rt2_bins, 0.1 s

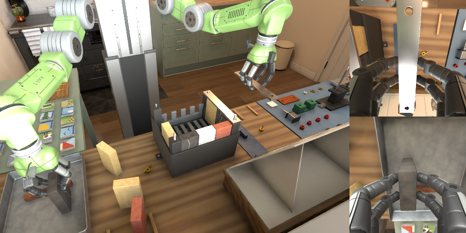R 540 -387 109, 0 0 -100, -1 -100 0, 26, tips 18 -21 146, 18 21 146, -18 21 146, -18 -21 146. L 483 337 237, 0 0 -100, 1 100 0, 26, tips 18 21 145, 18 -21 145, -18 -21 146, -18 21 146. Base. Camera 979 -189 631, -71 29 -64, 39 92 -1

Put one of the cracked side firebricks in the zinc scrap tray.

0 125 135 140 128 128 134 190 128 125 128 128 132 128 128 132 128 128 125 128 128 128 128 128 128 128 234 128 128 128 128 128 128 128 128 128 128 128 128 128 128 128
